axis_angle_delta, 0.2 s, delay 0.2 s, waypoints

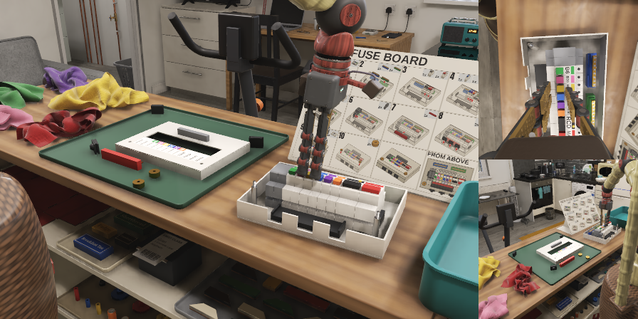R 633 -289 110, -6 7 -100, 93 37 -3, 28. Base. Camera 25 -811 480, 58 70 -42, 77 -63 0

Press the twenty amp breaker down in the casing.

position: 0.2 -0.5 -2.2; rotation: -0.83 -0.55 -0.02 0.8
base: 0.0 0.1 0.0
